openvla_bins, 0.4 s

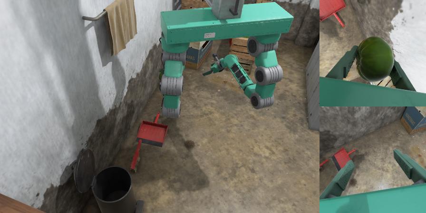R 369 -280 1895, -45 11 89, 63 -67 40, 104. L 26 -227 1871, -38 12 92, -42 -91 -6, 72. Base. Camera 1758, -1 -72 -70

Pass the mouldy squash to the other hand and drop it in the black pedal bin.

128 128 128 128 128 128 255 128 128 128 128 128 128 152 43 186 178
